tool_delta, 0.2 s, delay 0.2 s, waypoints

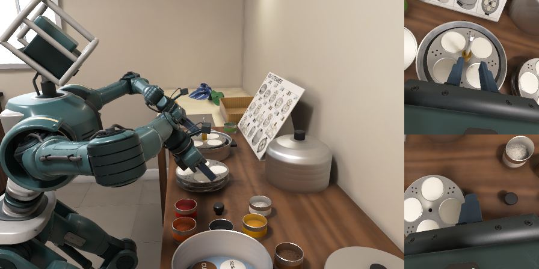R 18 421 825, 59 79 17, 28 0 -96, 0. L -29 394 1147, 72 69 6, 8 0 -100, 31. Base. Camera 1315, -1 34 94, 100 2 0

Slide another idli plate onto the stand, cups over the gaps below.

R500500500 L486583492510489490479 B500500500
